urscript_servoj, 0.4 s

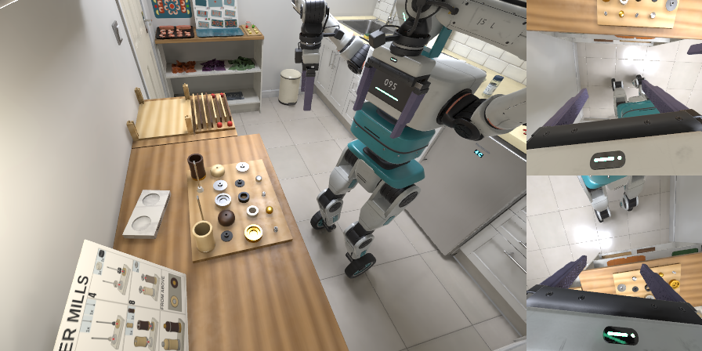R joints 133 38 -106 105 -50 93 -88, 369 -145 308, -7 4 -100, 48 88 0, 128. L joints 145 34 -106 102 137 -98 65, 346 140 382, 0 0 -100, 0 -100 0, 128. Torso joints 392. Base. Camera 865 506 719, -33 -62 -71, -90 43 4
servoj([2.3275, 0.6611, -1.8482, 1.8411, -0.8725, 1.6199, -1.5297]) # right
rq_move(0) # right
servoj([2.5335, 0.6001, -1.8444, 1.7778, 2.3904, -1.7168, 1.1279]) # left
rq_move(0) # left
set_torso([0.392])
set_base([0.000, 0.000, 0.0000])

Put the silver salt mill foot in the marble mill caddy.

servoj([2.3191, 0.8491, -2.0533, 1.9046, -0.9276, 1.4032, -0.9372]) # right
rq_move(73) # right
